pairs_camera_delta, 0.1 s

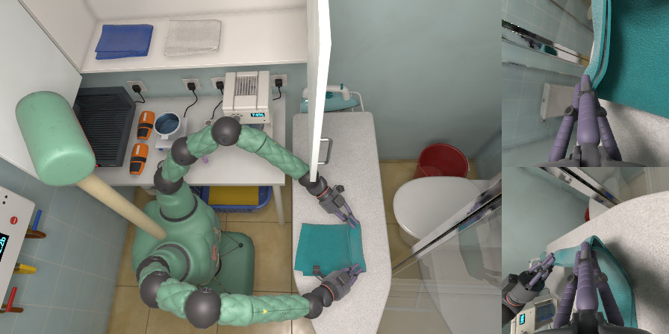R 374 357 1216, 77 -31 55, 38 93 0, 9. L 381 211 1289, 70 71 6, -70 66 27, 10. Camera 2297, -12 -43 -89

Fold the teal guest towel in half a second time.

R: position x=-8 y=-5 z=-12 rotation rx=+3.7 ry=-6.6 rz=+3.2 grip=-8 | L: position x=-10 y=-4 z=-9 rotation rx=+0.0 ry=-1.4 rz=+0.7 grip=-10
